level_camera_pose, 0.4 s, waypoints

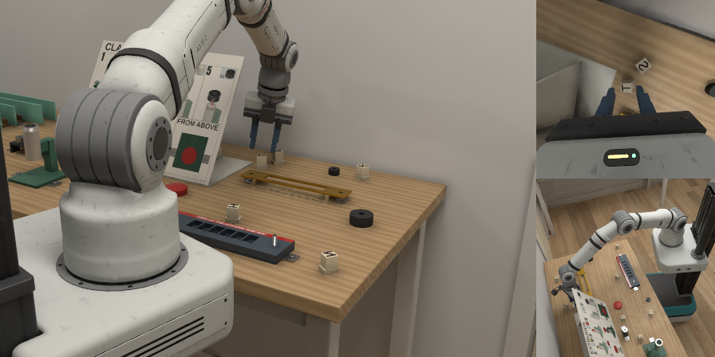R -4 453 1447, -14 98 16, 98 15 -8, 38. Base. Camera 513, 1 35 94, 100 -2 0
R499613612486598516598515492038 B500500500

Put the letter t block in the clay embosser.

R499614612486598516598515492038
